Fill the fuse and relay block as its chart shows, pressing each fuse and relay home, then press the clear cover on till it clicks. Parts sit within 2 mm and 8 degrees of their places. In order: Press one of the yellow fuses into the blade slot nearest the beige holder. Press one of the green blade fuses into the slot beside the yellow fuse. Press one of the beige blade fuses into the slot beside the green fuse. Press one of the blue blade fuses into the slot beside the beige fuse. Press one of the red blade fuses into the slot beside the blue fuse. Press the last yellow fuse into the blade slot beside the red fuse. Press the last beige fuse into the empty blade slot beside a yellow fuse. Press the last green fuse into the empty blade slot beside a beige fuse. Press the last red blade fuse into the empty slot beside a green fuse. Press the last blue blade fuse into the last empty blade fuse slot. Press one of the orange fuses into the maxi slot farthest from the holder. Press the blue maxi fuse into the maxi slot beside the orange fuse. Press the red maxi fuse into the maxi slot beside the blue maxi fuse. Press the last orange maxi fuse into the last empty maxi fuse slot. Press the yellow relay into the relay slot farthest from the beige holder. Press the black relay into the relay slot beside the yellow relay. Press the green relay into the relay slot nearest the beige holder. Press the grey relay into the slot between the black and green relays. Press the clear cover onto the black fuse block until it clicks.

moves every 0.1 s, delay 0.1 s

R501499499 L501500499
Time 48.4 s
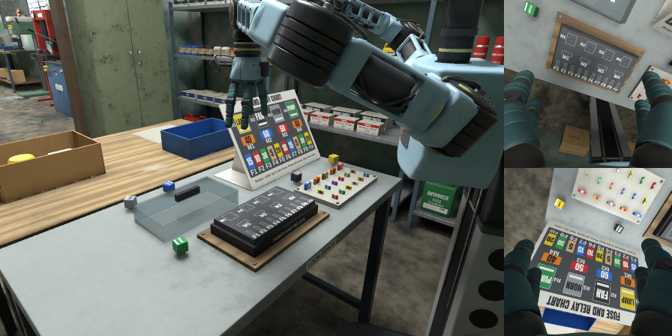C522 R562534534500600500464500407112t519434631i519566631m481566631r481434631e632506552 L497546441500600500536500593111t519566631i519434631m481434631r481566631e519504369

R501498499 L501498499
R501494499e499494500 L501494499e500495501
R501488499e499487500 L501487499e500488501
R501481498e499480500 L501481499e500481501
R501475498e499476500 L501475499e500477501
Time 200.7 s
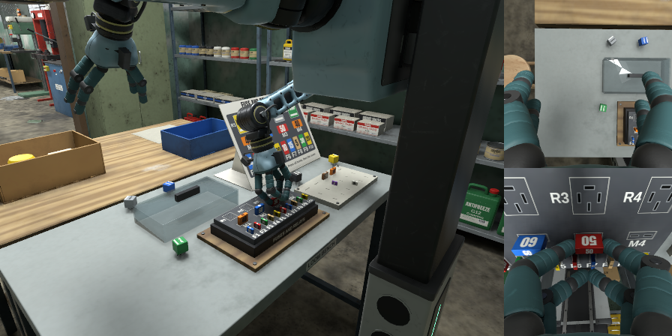C522 R517601444530593479566496575025t519481630i519522631m481507626r481494627e557526501 L428530416467589530567500574111t519566631i519434631m481434631r481566631e451482324

Rt500493501i500505500m500512503r500487503
R502495500t500493501i500503500m500514504r500486504
R503484501t500498501i500501500m500513504r500487504
R505473505i500499500m500509502r500491502
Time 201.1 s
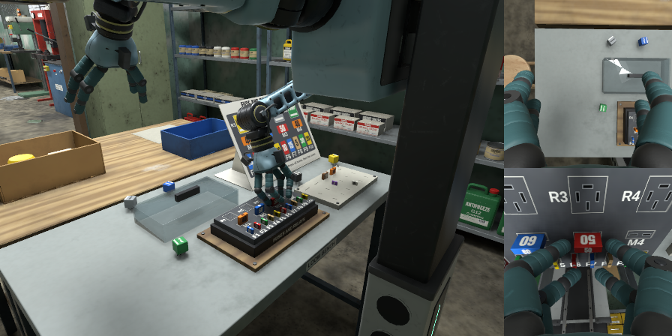C522 R517601445531593478566496575036t519474631i519526631m481516629r481484629e557525502 L428530417467589530567500574111t519566631i519434631m481434631r481566631e451483323

R516472519
R527478534m500503500
R536487546499500500500
R541494551m500502500
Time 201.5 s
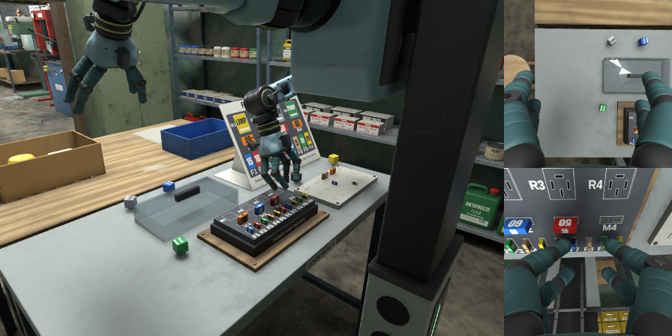C522 R523591452530593478566496575035t519475631i519526631m481524630r481476631e563521508 L427530416467589531567500574111t519566631i519434631m481434631r481566631e451483324

R542498553r500499500
R542500552499500499500
R542500552499500500500
R542500552
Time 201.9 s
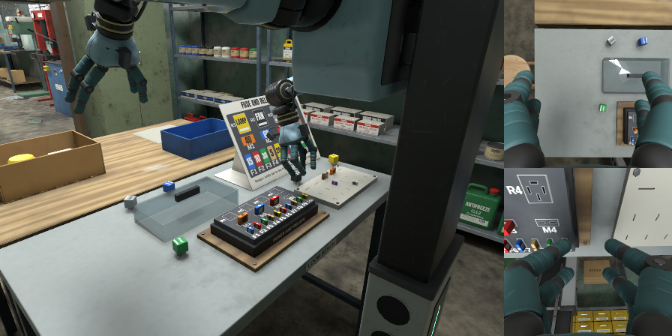C522 R537591471530593477566498575035t519475631i519526631m481526630r481475631e582513516 L428530417467589531567500574111t519566631i519434631m481434631r481566631e451483323

R542500553
R541500552499500500500
R541500552
R541500552500501500500
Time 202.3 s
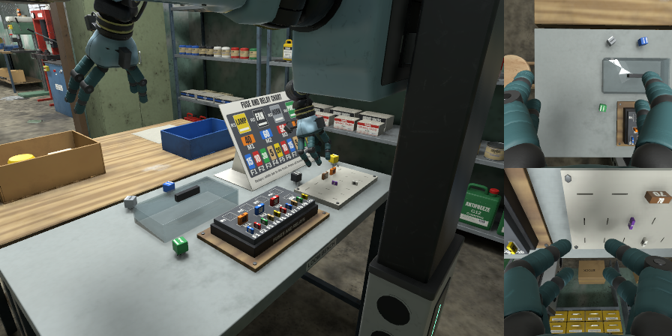C522 R552591490529593475566499575035t519475631i519526631m481526630r481475631e601505517 L428530417467589531567500574111t519566631i519434631m481434631r481566631e451483323

R541500552500501500500
R541501551
R537507546500500500500
R532514540
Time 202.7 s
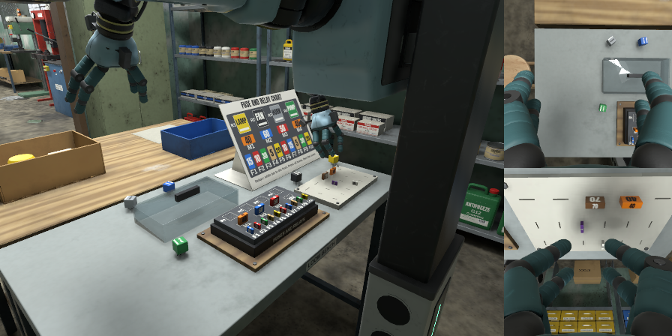C522 R566591508528592474567500574035t519475631i519526631m481526630r481475631e613498515 L428530417467589531567500574111t519566631i519434631m481434631r481566631e451483323

R523522529500500500500
R515528519e491506503
R508530510
R504527504
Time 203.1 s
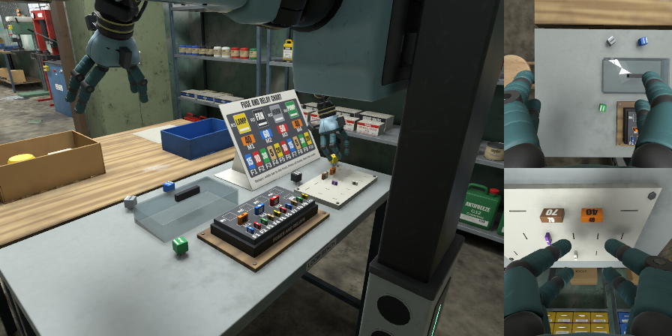C522 R574599518528592473567501574035t519475631i519526631m481526630r481475631e614498514 L428530417467589530567500574111t519566631i519434631m481434631r481566631e451482324

R502518501
R501509499
hold
hold
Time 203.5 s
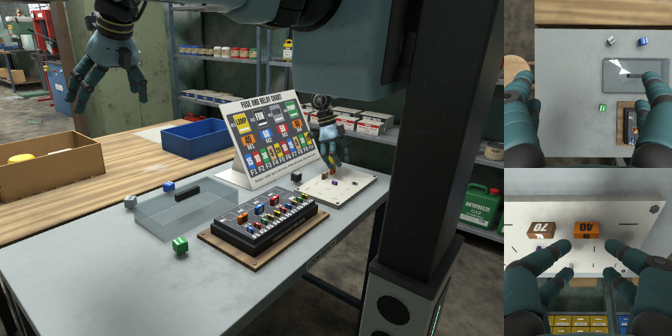C522 R575605519528592474567501574035t519475631i519526631m481526630r481475631e611501515 L428530417467589530567500574111t519566631i519434631m481434631r481566631e451482324

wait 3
R500499499
hold
R500499499
R500500499
hold
R500500499
hold
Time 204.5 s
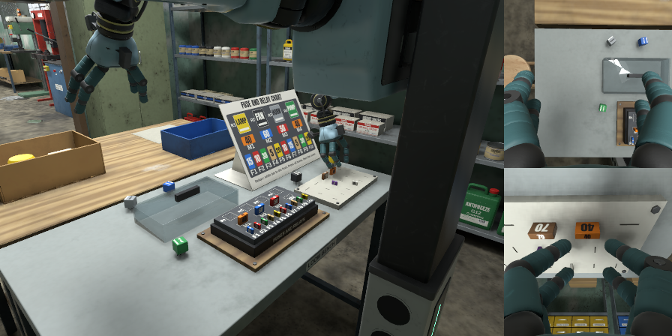C522 R574605519528592474567500574035t519475631i519526631m481526630r481475631e611501515 L428530417467589530567500574111t519566631i519434631m481434631r481566631e451482324

R500503499
R500511499
R501515499
R501513499
R501508499
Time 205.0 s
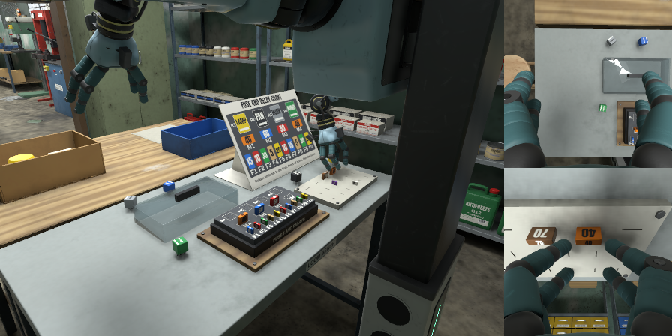C522 R574609519528592474567500574035t519475631i519526631m481526630r481475631e609503515 L428530417467589530567500574111t519566631i519434631m481434631r481566631e451482324

hold
hold
hold
Rt500510500i500489500m500489500r500510500
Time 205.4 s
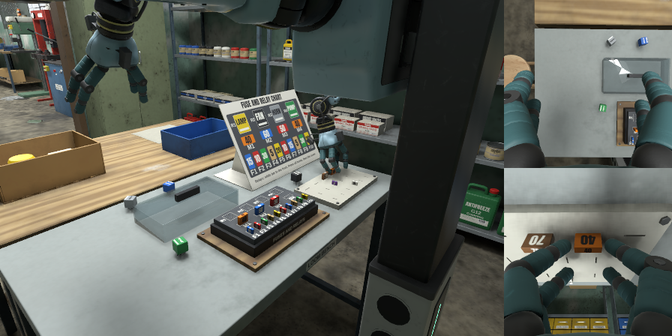C522 R574611519528592474567500574035t519475631i519526631m481526630r481475631e608504515 L428530417467589530567500574111t519566631i519434631m481434631r481566631e451482324

Rt500510498i500486497m500486497r500514497
Rt500503500i500497500m500497500r500503500
Ri500501500m500497501r500503501
Rt500512496i500483494m500488496r500513496
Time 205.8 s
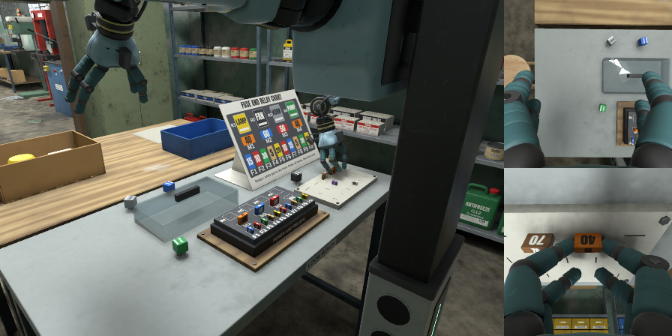C522 R574611519528592474567500574026t519479631i519521631m481517630r481483630e608504515 L428530417467589530567500574111t519566631i519434631m481434631r481566631e451482324

Rt500527487i500461479m500466480r500535480
Rt500537477i500449459m500455461r500545461
Rt500535478i500450460m500465469r500534469
R500494499t500533480i500450461m500467473r500532472
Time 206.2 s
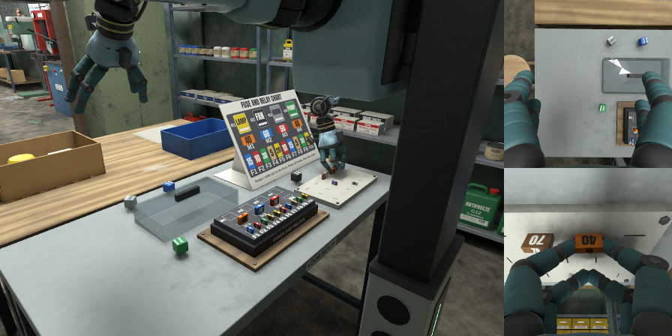C522 R574611519528592474567500574022t519482630i519520631m481505625r481496626e608504515 L428530417467589530567500574111t519566631i519434631m481434631r481566631e451482324

R500485499t500532482i500451464m500468475r500531474
R500472499m500469475
R499461497t500531483
R493456489i500452465m500469475r500530475
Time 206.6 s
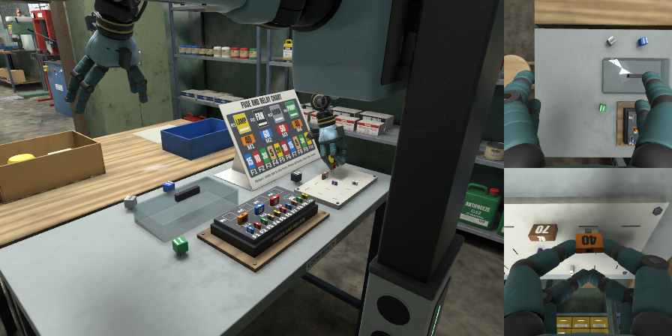C522 R574606519528593474567500574022t519483629i519520631m481505626r481496626e611502515 L428530417467589530567500574111t519566631i519434631m481434631r481566631e451482324

R484459477
R475469465500500499500i500453466m500470476r500530476
R469483457t500530484m500470477
R465493453500499499500
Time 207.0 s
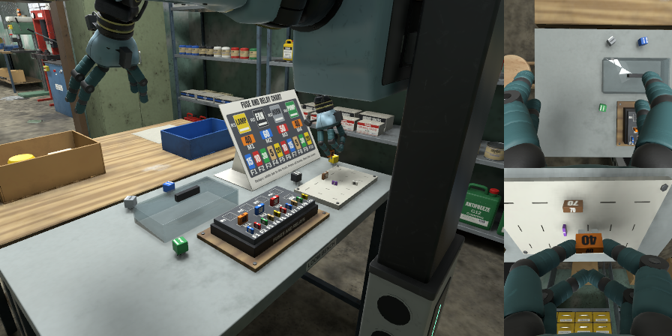C522 R568591511528593475567500574022t519483629i519521631m481505626r481496626e615497514 L428530417466589530567500574111t519566631i519434631m481434631r481566631e451482324

R464498451500499499500
R464499450e466516508
R464500450501500499500i500453467m500471477r500529477
R464500450
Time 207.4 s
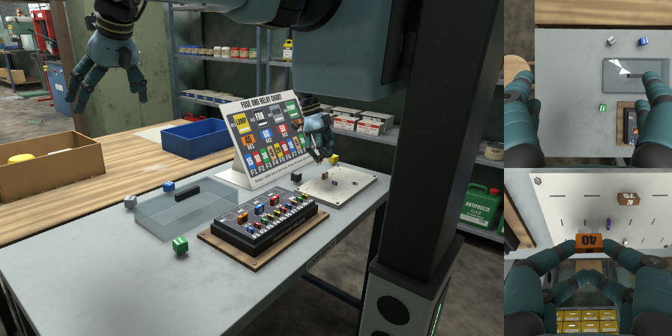C522 R555590494530592476566498575022t519483629i519520631m481505626r481495626e607502516 L428530417467589530567500574111t519566631i519434631m481434631r481566631e451482324

R464500450
R465499451500499500500
R465499451
R465499452501500500500t500529485
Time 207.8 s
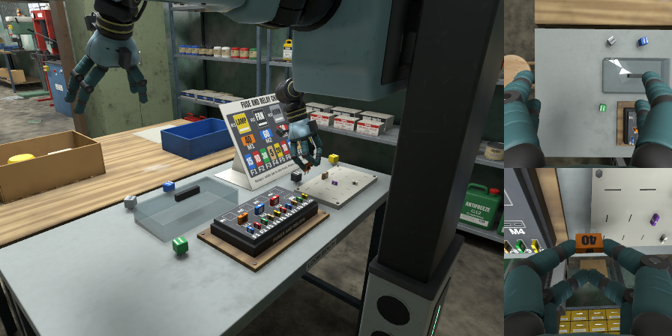C522 R542590476531592477566497575022t519483629i519520631m481505626r481495626e591509517 L428530417467589530567500574111t519566631i519434631m481434631r481566631e451482324

R466500454501500500500
R471502459
R478507468
R486512479
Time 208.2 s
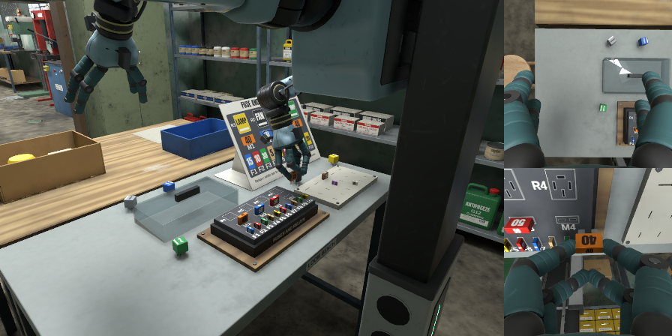C522 R530591460532592478566495575022t519483629i519520631m481505626r481495626e575516514 L428530417467589530567500574111t519566631i519434631m481434631r481566631e451482324

R493517489m500471478
R498516496
hold
hold
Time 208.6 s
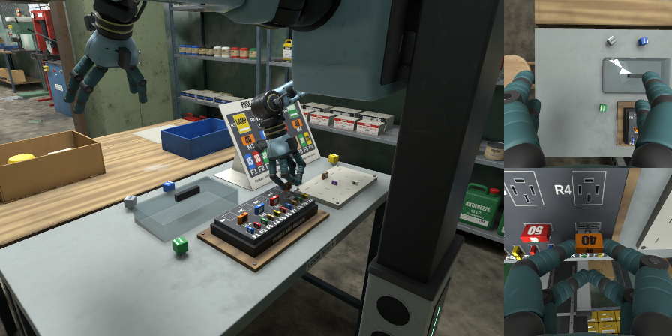C522 R527596456532592478566495575022t519483629i519520631m481505626r481495626e569520510 L428530417467589530567500574111t519566631i519434631m481434631r481566631e451482323

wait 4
R502500500
hold
hold
R502501500
R503503500
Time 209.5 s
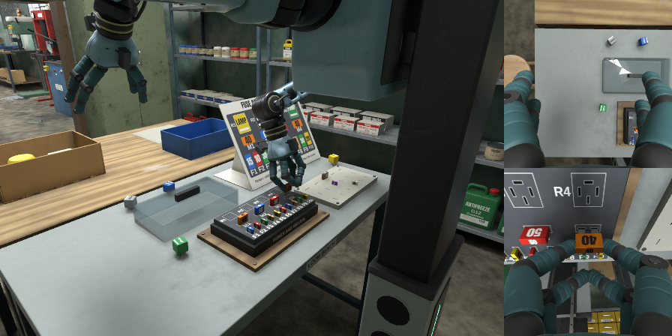C522 R527597456531593478566496575022t519483629i519520631m481505626r481495626e569521510 L428530417467589530567500574111t519566631i519434631m481434631r481566631e451482323

R504504499
R504504499
R503503499
R501503500
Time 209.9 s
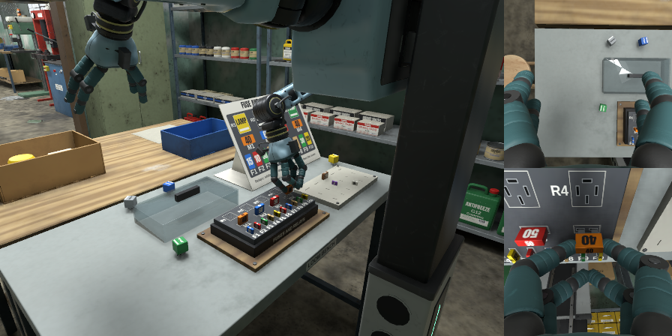C522 R528598456531592478566496575022t519483629i519520631m481505626r481495626e569521510 L428530417467589531567500574111t519566631i519434631m481434631r481566631e451482323

R501503500
R501504500
hold
hold
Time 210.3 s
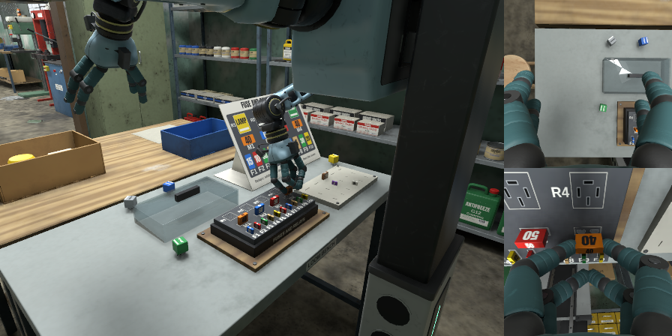C522 R528599456531593478566496575022t518483629i519520631m481505626r481495626e569521509 L428530416467589531567500574111t519566631i519434631m481434631r481566631e451482323

hold
R502503500t500529486i500453466
R502506500
R502508500
R502508500
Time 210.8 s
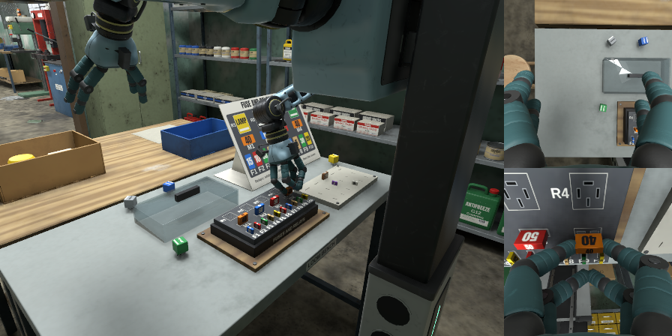C522 R528600456531593478566496575022t518482630i519520631m481505626r481495626e569522509 L428530416467589531567500574111t519566631i519434631m481434631r481566631e451482324

R502509500
R502510500
Rt500528486m500472478r500528478
hold
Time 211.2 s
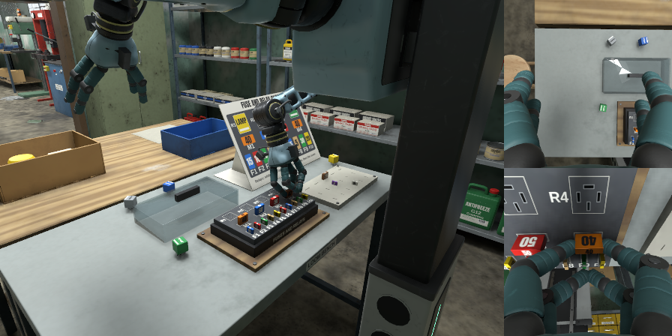C522 R528601456531593478566496575022t518482630i519520631m481505626r481495626e569522509 L428530416467589531567500574111t519566631i519434631m481434631r481566631e451482324

Rt500530484i500455469
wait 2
R503503500t500516493i500473488m500484490r500516490
R503500500t500499500i500499500m500500501r500501500
Rt500498500i500502500m500502500r500498500
R502499500t500496500i500504500m500504500r500496500
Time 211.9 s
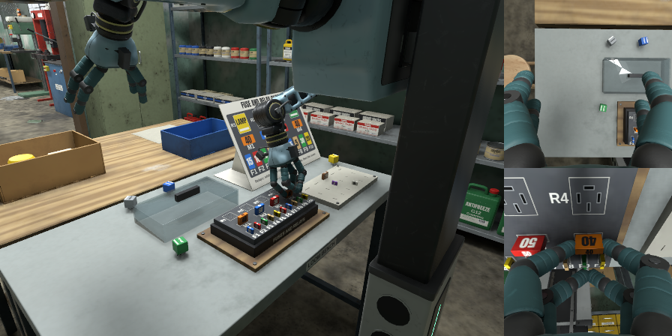C522 R528601456531593479566496575023t518481629i519521631m481506626r481495626e569522509 L428530416467589531567500574111t519566631i519434631m481434631r481566631e451482324

Rt500495501i500506500m500511502r500489502
R502496500t500497501i500502500
R502485501500499500500t501495501i500503500m500514503r500486503e499492505
R503474504500498500500t501497500m500511502r500488502e501486509
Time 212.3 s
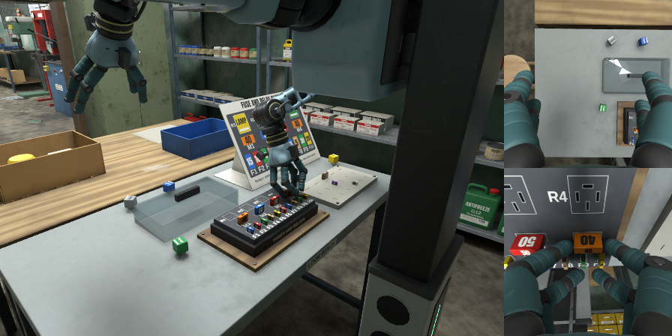C522 R528601456531593478566496575033t518476630i519526631m481514628r481486628e569522509 L428530417467589531567500574111t519566631i519434631m481434631r481566631e451482323

R510468516500494500500t501498500m500509502r500491502
R518469530499491500500r500494501
R526478543499487500500m500504501r500497501
R531489551499485499500
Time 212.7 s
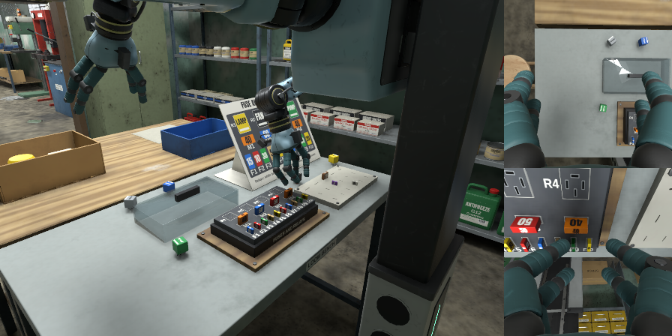C522 R530591461532593480561496579037t519473631i519527631m481525630r481475630e573516513 L427530416467589531567500574111t519566631i519434631m481434631r481566631e451482323

R534497555499483499500
R534500556499481499500r500499500
R533500554499479499500
R531500553500478499500
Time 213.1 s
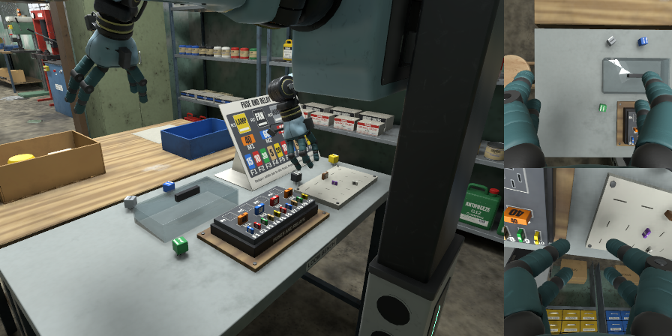C522 R541588480535592485544498590038t519473631i519527631m481527631r481474631e586508518 L428530417467589531567500574111t519566631i519434631m481434631r481566631e451482323

R530500550500478499500
R528500549500477499500
R528500547500477499500
R527500546500477499500
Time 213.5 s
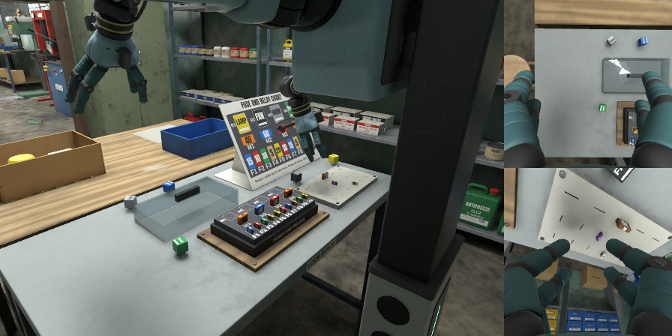C522 R552588498538592494519498598038t519473631i519527631m481527631r481473631e597503519 L428530417467589531567500574111t519566631i519434631m481434631r481566631e451482323

R526499546500478499500
R526499547500478499500
R527499548500478499500
R529500550500478499500
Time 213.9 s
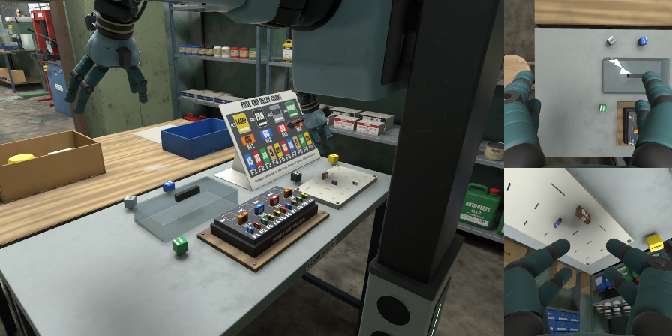C522 R561588515539592504491499600038t519473631i519527631m481527631r481473631e605498518 L428530417467589531567500574111t519566631i519434631m481434631r481566631e451482323

R530500552500478499500
R531500554500479499500
R530500554500481500500
R529503553501483500500
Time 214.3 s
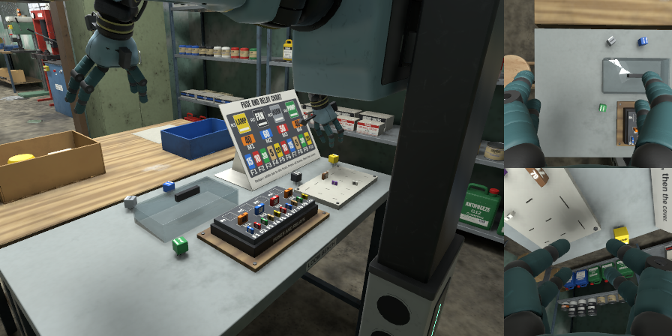C522 R572589534538591514465501594038t519473631i519527631m481527631r481473631e613495515 L428530417467589531567500574111t519566631i519434631m481434631r481566631e451482323

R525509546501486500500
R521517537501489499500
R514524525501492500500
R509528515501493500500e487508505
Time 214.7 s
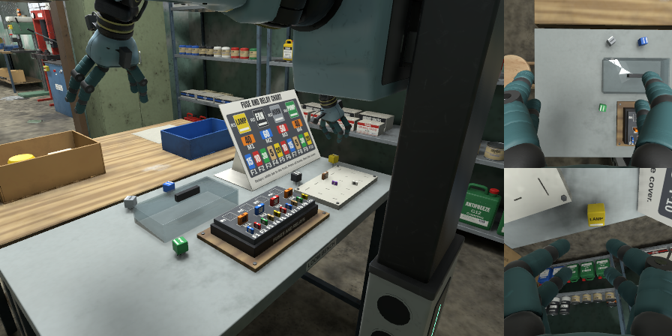C522 R580591550535591520450501587038t519473631i519527631m481527631r481473631e616494514 L428530417467589530567500574111t519566631i519434631m481434631r481566631e451482324

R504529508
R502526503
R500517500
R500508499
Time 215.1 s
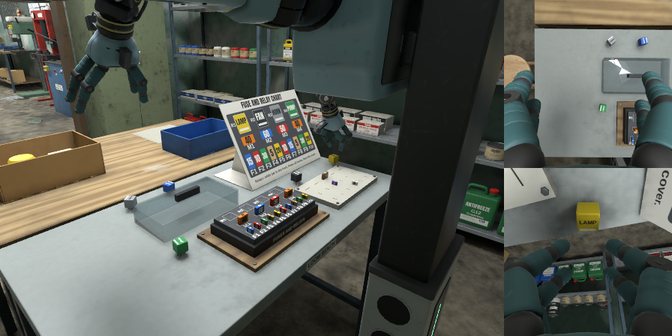C522 R583601556534591523444501583038t519473631i519527631m481527631r481473631e611497516 L428530417467589530567500574111t519566631i519434631m481434631r481566631e451482324

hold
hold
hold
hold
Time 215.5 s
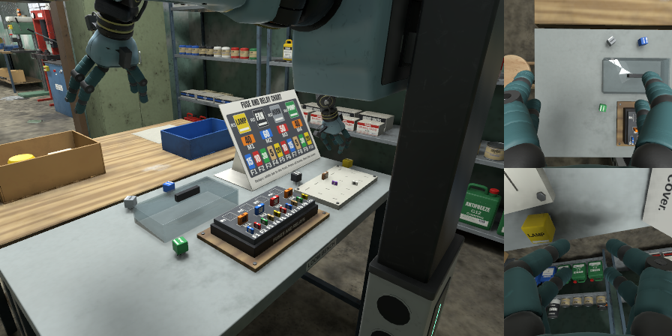C522 R583604556534591523444500583038t519473631i519527631m481527631r481473631e610498516 L428530417467589530567500574111t519566631i519434631m481434631r481566631e451482323

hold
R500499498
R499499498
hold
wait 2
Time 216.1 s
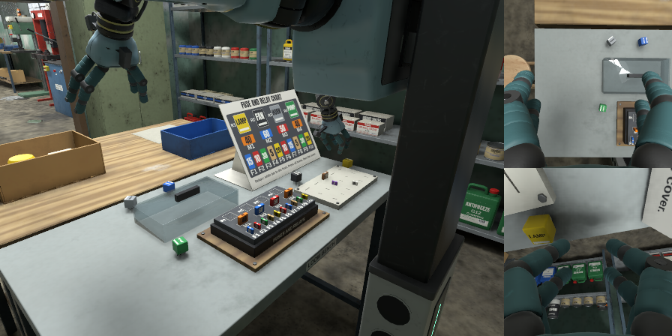C522 R583604556534591523444500583038t519473631i519527631m481527631r481473631e610498516 L428530417467589530567500574111t519566631i519434631m481434631r481566631e451482324

R501488499
R501476498
R505463494500498500500
R510459489500496500500
R519469479500495500500
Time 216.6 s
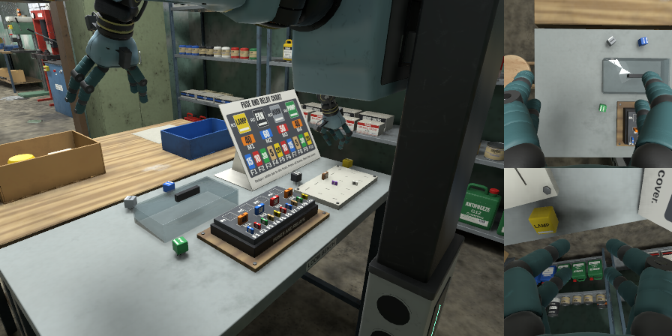C522 R583597555534591523443500582038t519473631i519527631m481527631r481473631e614495515 L428530417467589530567500574111t519566631i519434631m481434631r481566631e451482324

R525485472499494500500
R524505473499495499500
R518518479499496499500
R510526488500497500500
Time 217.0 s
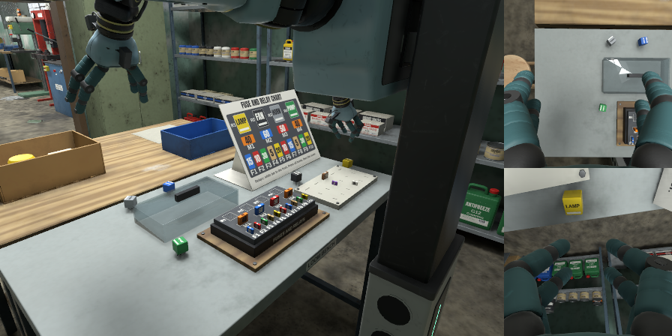C522 R589589548532591525438500578038t519473631i519527631m481527631r481473631e625490508 L428530417467589530567500574111t519566631i519434631m481434631r481566631e451482324

R505529494500498500500
R501528498
R501524499
R501515498
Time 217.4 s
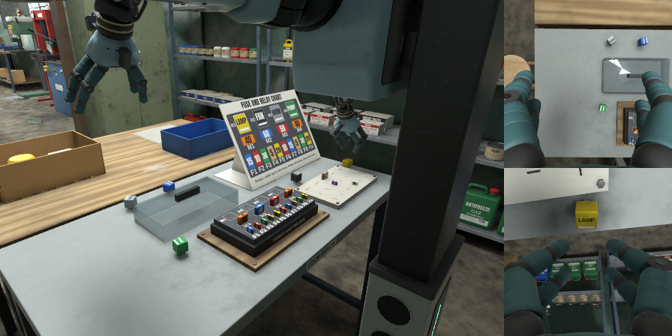C522 R593600545532591526435501576038t519473631i519527631m481527631r481473631e623493510 L428530417467589530567500574111t519566631i519434631m481434631r481566631e451482324

hold
hold
hold
hold
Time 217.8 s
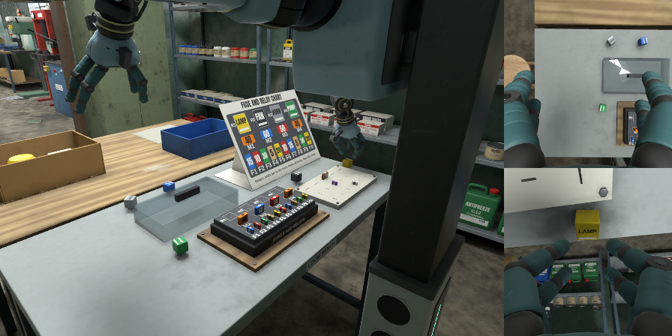C522 R593604544532591526435501576038t519473631i519527631m481527631r481473631e621495511 L428530417467589530567500574111t519566631i519434631m481434631r481566631e451482324

R500507500
R500514499
R501517499500499500500
R500514499
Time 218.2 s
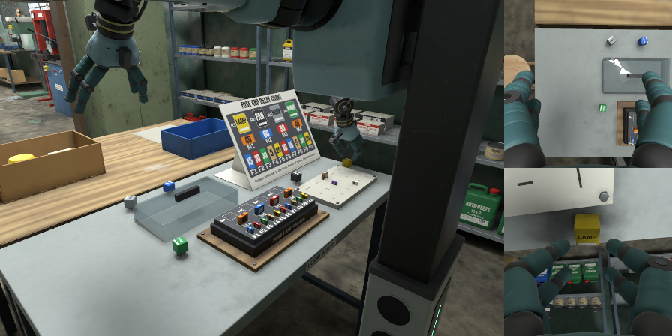C522 R593607544532591526435501576038t519473631i519527631m481527631r481473631e619496512 L428530417467589530567500574111t519566631i519434631m481434631r481566631e451482324

R501509499
R500505499
R501502499
hold
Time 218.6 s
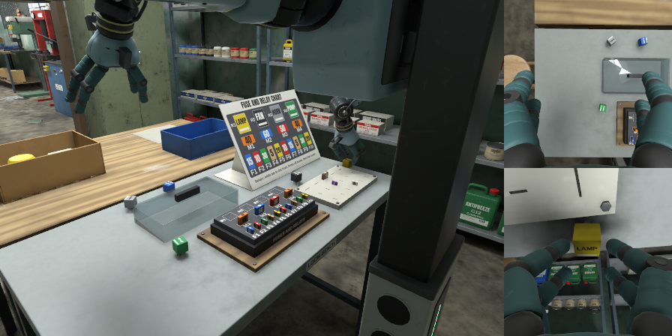C522 R593610544531591526435501576038t519473631i519527631m481527631r481473631e617498513 L428530417467589530567500574111t519566631i519434631m481434631r481566631e451482324

hold
Rt500505500i500494500m500495500r500505500
Rt500511500i500488500m500488500r500511500
Rr500511500
Rt500508498i500486496m500486496r500514496
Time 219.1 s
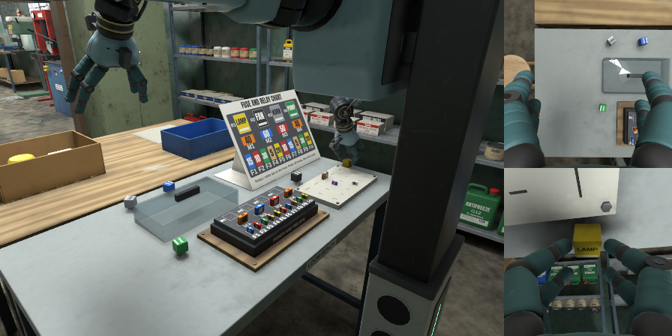C522 R593611544531591526435501576029t519478631i519523631m481523631r481477631e617498513 L428530417467589530567500574111t519566631i519434631m481434631r481566631e451482324

Rt500521489i500466481m500469482r500532482
Rt500533480i500452463m500458466r500543466
R500498499m500467472r500534472
R500489499t499533480i500452462m500469474r500532474
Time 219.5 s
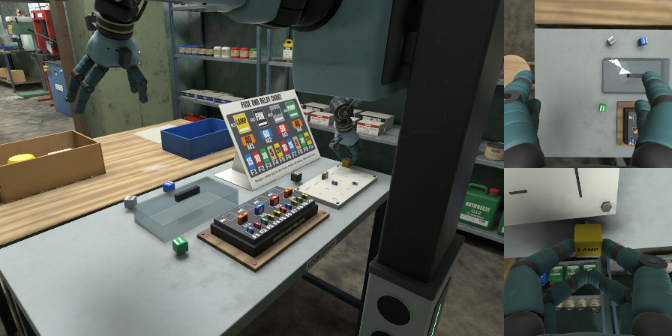C522 R593611544531591526435501576021t519482629i519519631m481505625r481495625e617498513 L428530417467589530567500574111t519566631i519434631m481434631r481566631e451482324

R500478499t499534480i500451461m500468474
R500463499500502500500
R499453497500504500500
R491450489500507500500
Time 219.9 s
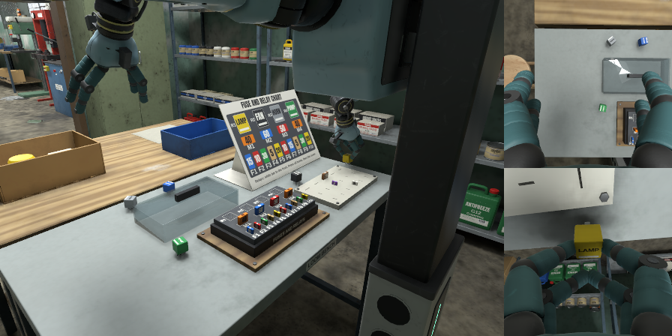C522 R593604544531591526435501576020t518482629i519519631m481505625r481495625e621495511 L428530417467589530567500574111t519566631i519434631m481434631r481566631e451482324

R482454478500509500500t501533481i500452462
R471468467500511500500
R463483459500512499500t500532482i500452463m500469475r500531475
R458494455500513499500
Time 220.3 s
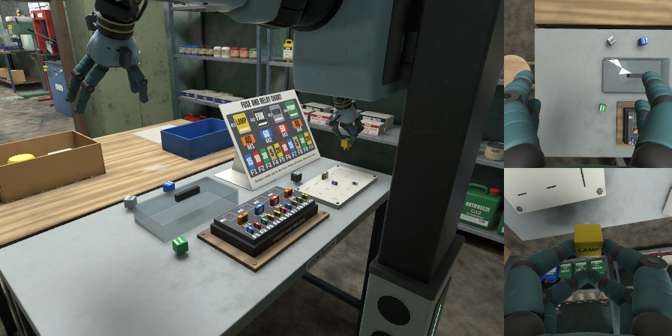C522 R587588538533591523442500582020t519482629i519519631m481504625r481495625e626490508 L428530417466589530567500574111t519566631i519434631m481434631r481566631e451482324

R457499453500514500500e467513519
R458500453500515500500e462513519
R458499452500516500500e459513518
R458499452500518500500
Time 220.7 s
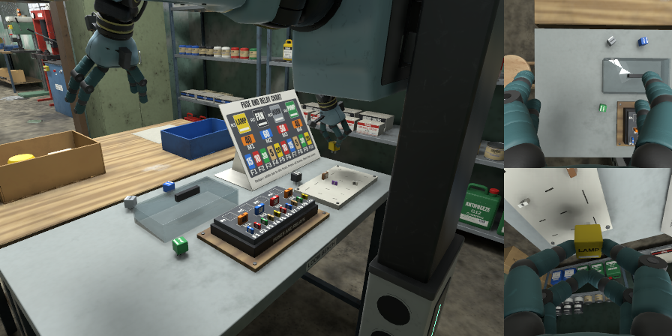C522 R572587522537591518457500590021t518482629i519519631m481504626r481495625e616494514 L428530417467589530567500574111t519566631i519434631m481434631r481566631e451482324

R458499452500519500500
R458500452500520500500t501531483i500453464m500470476r500530476
R458500451500521500500
R457500452500521501500
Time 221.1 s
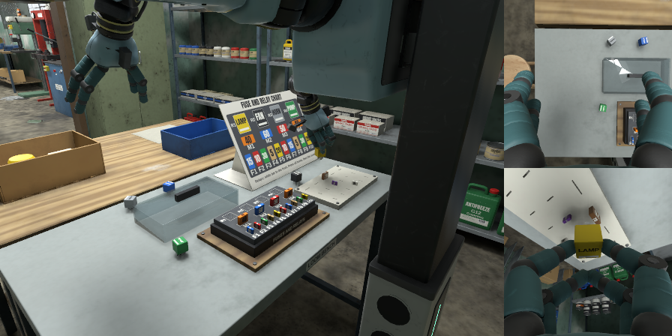C522 R557587505540591510478499598021t518482629i519519631m481504626r481495625e599500519 L428530417467589530567500574111t519566631i519434631m481434631r481566631e451482324

R458500452500522501500
R458500452500522501500
R458500452500522501500
R457499452500521501500e454516488
